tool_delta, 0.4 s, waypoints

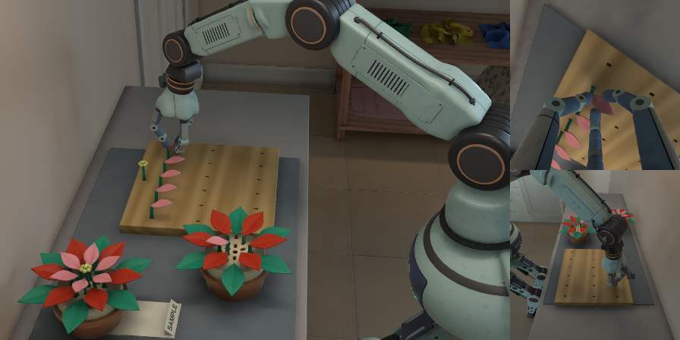R -172 894 1335, -16 99 1, 99 16 -2, 21, tips 0 -13 146, 18 11 146, -18 11 146. Base. Camera 976, 1 59 81, 100 -2 0

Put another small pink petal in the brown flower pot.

R500499494500500500486t500500500i496500499m504500499 B499500500
